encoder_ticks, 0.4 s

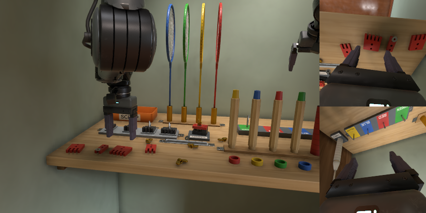R joints -2 18 1 123 -70 -79 88, 460 -256 268, 57 -8 -82, 16 99 2, 94. L joints -23 -8 25 108 -27 -83 -7, 260 338 56, 0 0 -100, 12 99 0, 70. Torso joints 533. Base. Camera -450 80 318, 96 18 -22, 19 -98 1
2027,2251,2055,3449,1256,1149,3044,94,1786,1957,2335,3280,1746,1099,1972,70,533,0,0,2048

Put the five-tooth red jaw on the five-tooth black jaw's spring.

2027,2252,2055,3450,1257,1149,3045,94,1767,1962,2320,3287,1751,1108,1980,70,533,0,0,2048
